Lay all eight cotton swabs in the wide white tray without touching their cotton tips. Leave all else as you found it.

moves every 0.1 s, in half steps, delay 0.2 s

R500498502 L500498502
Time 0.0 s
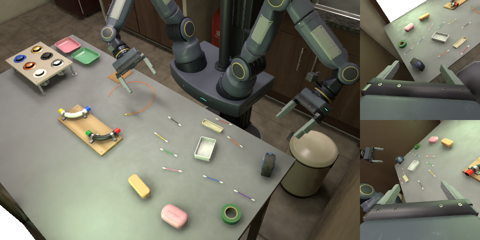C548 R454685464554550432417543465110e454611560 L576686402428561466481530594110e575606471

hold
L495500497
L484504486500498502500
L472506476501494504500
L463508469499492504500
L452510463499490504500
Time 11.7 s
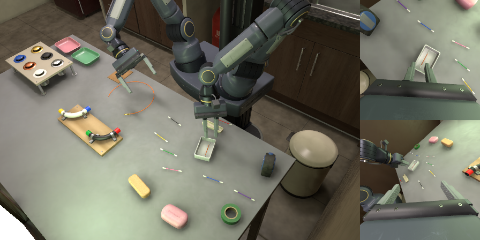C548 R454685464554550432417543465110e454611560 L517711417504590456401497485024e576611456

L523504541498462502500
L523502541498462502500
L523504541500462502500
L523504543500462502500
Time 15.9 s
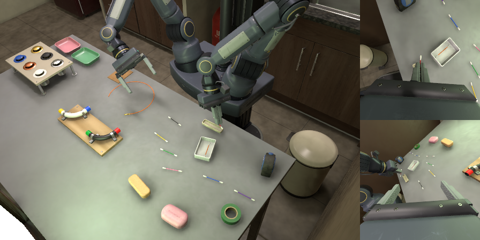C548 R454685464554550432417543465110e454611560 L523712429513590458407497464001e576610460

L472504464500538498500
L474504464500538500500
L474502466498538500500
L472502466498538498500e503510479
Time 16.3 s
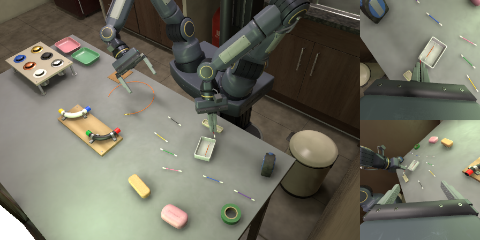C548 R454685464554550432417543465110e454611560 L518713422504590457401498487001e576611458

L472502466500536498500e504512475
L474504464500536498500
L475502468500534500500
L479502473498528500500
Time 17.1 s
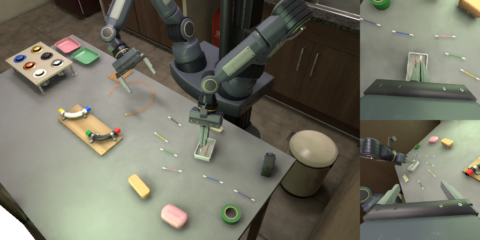C548 R454685464554550432417543465110e454611560 L508714408485590459406500534001e577614450

hold
L500500502
L500514502
L500530502
L500534502
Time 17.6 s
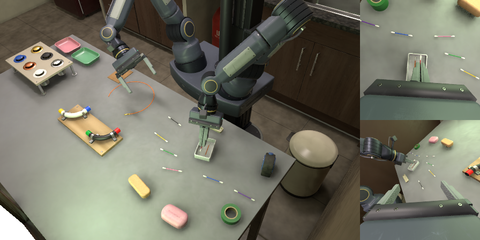C548 R454685464554550432417543465110e454611560 L508714408485590459406500534001e577614450

L500530502
L502520502
L500508502500500500511
hold
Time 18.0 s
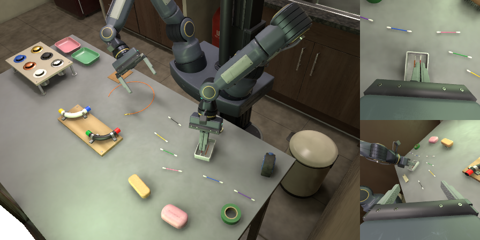C548 R454685464554550432417543465110e454611560 L508722408485590459406500534001e575618443

L500500502
hold
hold
L502498502
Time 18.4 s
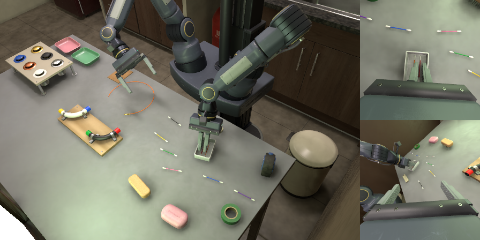C548 R454685464554550432417543465110e454611560 L508722409485590459406500534012e575618443

hold
hold
hold
L500482502498506500500
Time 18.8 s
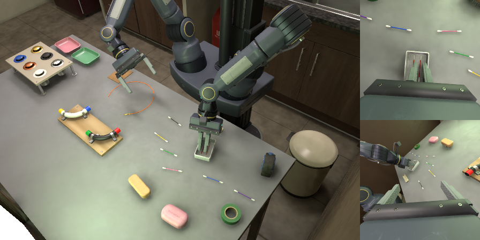C548 R454685464554550432417543465110e454611560 L508722409485590459406500534012e575618443

L500466502498512500500
L499462504500522500500
L495466507500532500512
L490470512500538500500
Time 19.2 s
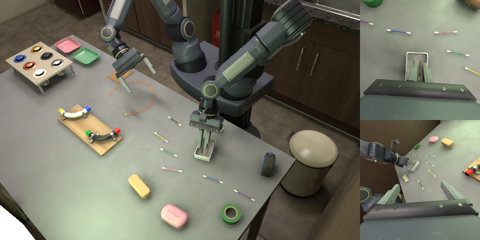C548 R454685464554550432417543465110e454611560 L508717409481590460409500542012e577615449

L487474518500540500500
L483480523500540500500
L480486527500540500500
L478492530500540500500
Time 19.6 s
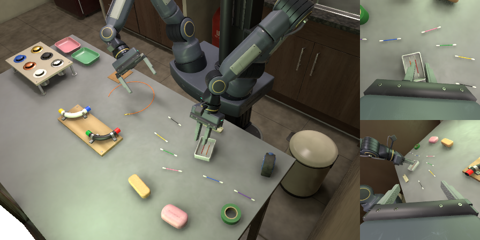C548 R454685464554550432417543465110e454611560 L505712412471590467425500566024e579612457

L481498531500540500500e509504494
L481500531500540500500
L480502529500538500500
L479502532500540500500
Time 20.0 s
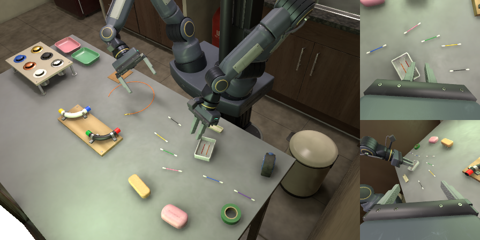C548 R454685464554550432417543465110e454611560 L501711418464590475444500583024e580612457

L481502531500540500500
L481502531500540502500
L481502531500538500500
L481502531500538500500
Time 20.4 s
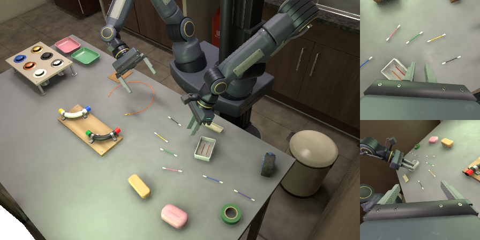C548 R454685464554550432417543465110e454611560 L496712424458590486470501595024e582614453

L481502531500538500500
L483502531502538500500
L483500531502538500500
L483502531500540500500
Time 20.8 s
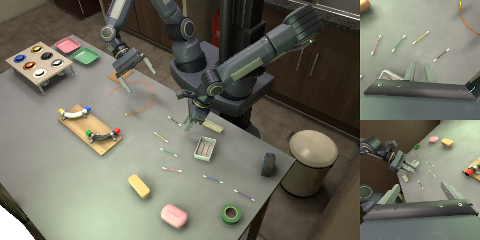C548 R454685464554550432417543465110e454611560 L492712430456590499498500600024e584620444

L483502531500540500500
L481502531500540500500
L483502531500538500500
L483502531500538502500
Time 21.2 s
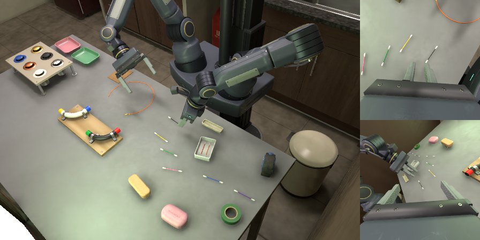C548 R454685464554550432417542465110e454611560 L488713437458590512528500596024e585628434

L483502533500540502500
L483500531500538500500
L484500529500536500500
L488502524500530500500
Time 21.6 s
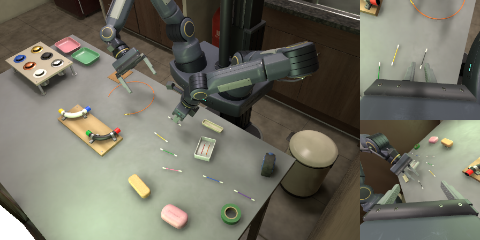C548 R454685464554550432416542465110e454611560 L484714444464590525557500582024e579638423

L491502520500522500500
L494500513500514500500
L499498504
hold
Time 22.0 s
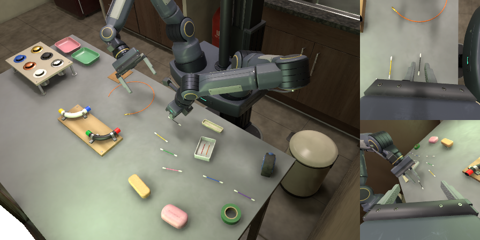C548 R454685464554550432417543465110e454611560 L481714448469590531570500571024e575642418

hold
L495516507
L490534512
L492540511
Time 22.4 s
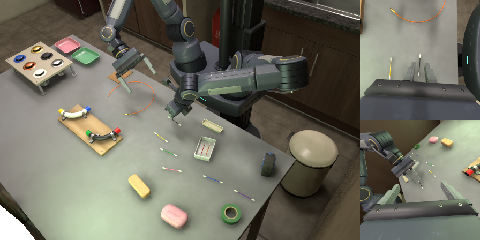C548 R454685464554550432417543465110e454611560 L481714448469590531570500571024e575643418

L495536507
L498524502
L500510502
L502502502
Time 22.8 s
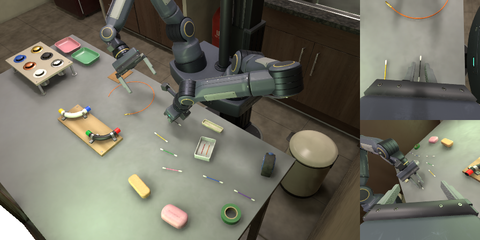C548 R454685464554550432417543465110e454611560 L479723449469590531570500571024e571645415

hold
L500500500500498500500
L500498500500498500476
L500498502
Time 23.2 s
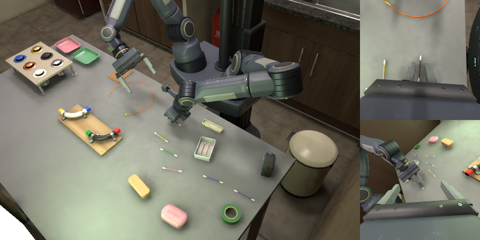C548 R454685464554550432417543465110e454611560 L479723449469590531570500571024e570646415

hold
hold
hold
hold
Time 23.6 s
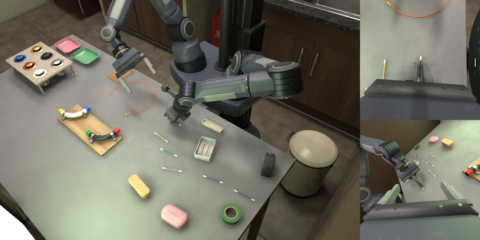C548 R454685464554550432417543465110e454611560 L479723449469590531570500572006e570646415

hold
hold
R501500504 L500482502500494500500
R497500507 L500466500500488500500
R496498511 L502460500498478500500
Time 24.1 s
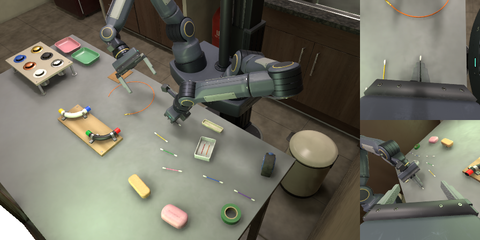C548 R454685464554550432417543465110e454611560 L479722449468590531569499573001e571645416

R496498511 L502462498500468500500
R496498511 L507466491500462500500
R496500511 L512470484500462500500
R496500513 L517476477500462500500
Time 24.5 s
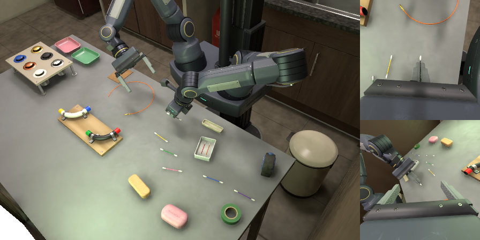C548 R452685466554550432417543465110e454611561 L480714448463590523551500586001e575636423

R494498513 L520486473500462500500
R494498513 L521492468500460500500
R494498513 L521496468500462500500
R494500515 L524500470500462500500
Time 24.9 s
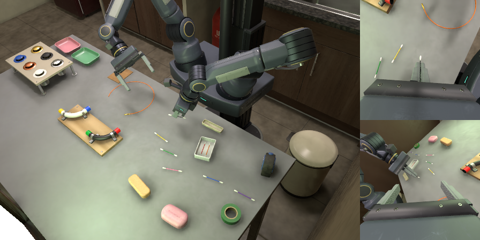C548 R451685468554550432417542465110e454611562 L484711442458590511525500597001e580627433

R492500515 L524502470498462500500
R492500515 L526502470498460500500
R492498513 L523500468500460500500
R494498513 L525502468500462500500
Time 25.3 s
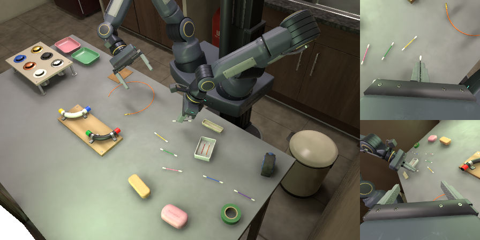C548 R450685471554550432417542465110e454611563 L488711436456590500500500600001e582621441

R492498515 L525502468500462500500
R492498515 L526502470498462500500
R492500515 L526500470498462500500
R494500515 L526500470500462500500
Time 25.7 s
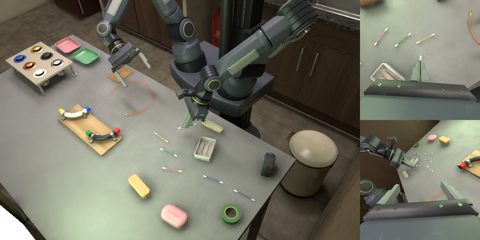C548 R448685474554550432417543465110e455611565 L494712428458590486468500595001e580614452

R494498515 L526502470500460500500
R494498513 L526502470500460500500
R492500513 L526502470500462500500
R494500513 L526500470500462498500
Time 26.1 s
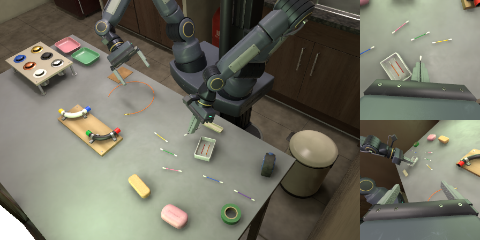C548 R446685476554550432417542465110e455611566 L498713422463590476445500584001e579612455

R494498513 L528500469498460498500
R496498511 L528502469498462500500
R496498511 L526502470500462500500
R496500511 L526502470500460500500
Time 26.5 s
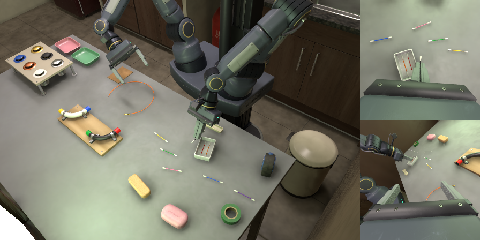C548 R444685479554550432417543465110e455611567 L503713416472590466424500565001e578612456

R496500511 L524500474500462500500
R497498509 L523500478500470500500
R497498509 L518500483498478500500
L511500490498488500500
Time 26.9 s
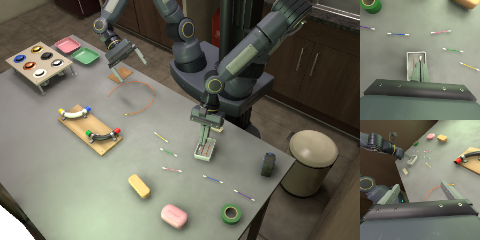C548 R443685481554550432417543465110e455611567 L509714410482590460409500542001e577612454

hold
L502498502500498500500
hold
L500500502
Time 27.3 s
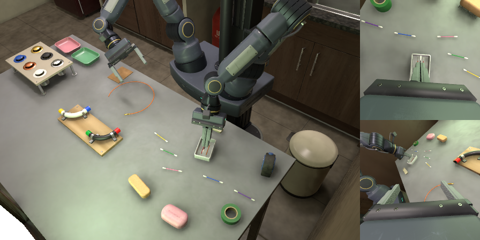C548 R443685481554550432417543465110e455611568 L510714407485590458406500534001e577613453

hold
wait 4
R503498504
hold
hold
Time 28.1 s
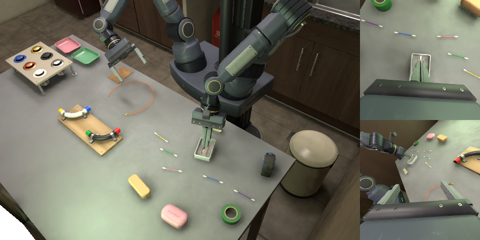C548 R443685481554550432417543465110e455611568 L510714408485590458406500534001e577613453

hold
L500512500
L500526500
L502532500
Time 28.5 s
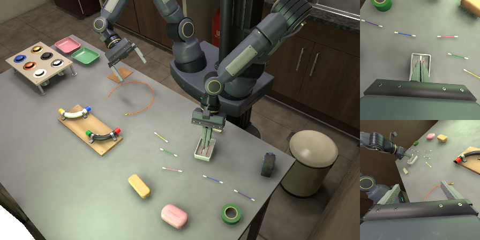C548 R443685482554550432417543465110e456611568 L510714408485590458406500534001e577613452

L502526502
L500516502
L500508502500500500511
L502502502
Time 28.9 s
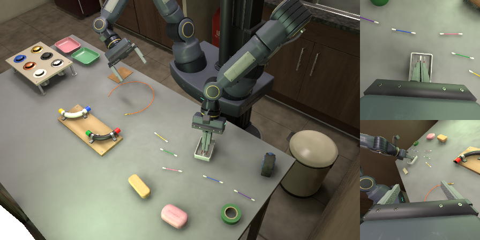C548 R443685481554550432417543465110e456611568 L510721407485590459406500534001e575616447

hold
hold
hold
hold
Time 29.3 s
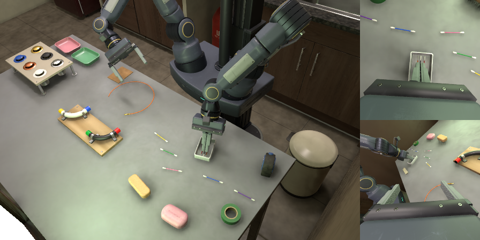C548 R443685481554550432417543465110e456611568 L510721408485590459406500534012e575616446

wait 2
L500482502500506500500
L498468502500514500512
L496462503500524500500
L493466505500532500500
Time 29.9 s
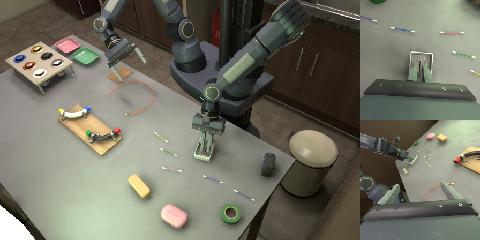C548 R443685481554550432417543465110e456611568 L510719408484590459407500537012e576614450

L485472506500536500500
L475476510500538502500
L472484513500538502500
L470490515498540500500
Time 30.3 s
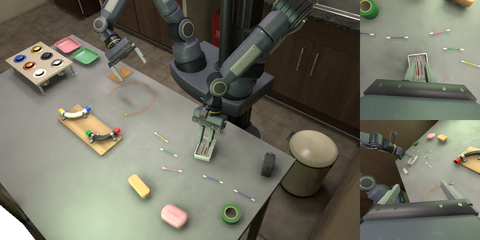C548 R443685482554550432417543465110e456611568 L508713409475590464418500557024e578612456

L468496517498540500500
L470498517500538500500e510516472
L468500515500538500500
L470502515500538500500
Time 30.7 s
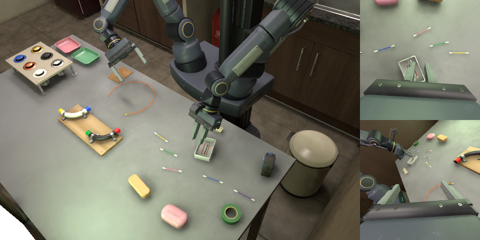C548 R443685481554550432417543465110e456611568 L502711411466590471435500576024e579612455

L468502517500540502500
L470502517500538502500
L470502515500538500500
L468502517500540500500
